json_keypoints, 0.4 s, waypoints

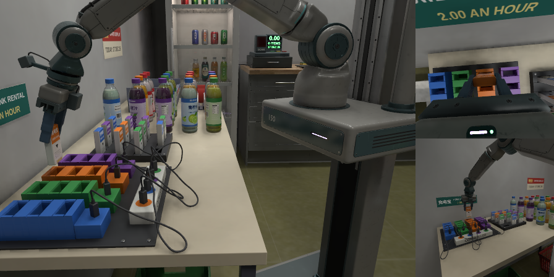R 764 -105 149, 32 -13 -94, -37 -93 0, 45. Base. Camera 707 685 357, -38 -87 -30, -92 40 0
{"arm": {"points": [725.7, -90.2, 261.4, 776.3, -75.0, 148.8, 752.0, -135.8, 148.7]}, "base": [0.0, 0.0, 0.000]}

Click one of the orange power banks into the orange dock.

{"arm": {"points": [726.9, -89.6, 252.5, 776.1, -79.0, 140.2, 755.6, -130.4, 140.0]}, "base": [0.1, 0.0, 0.000]}
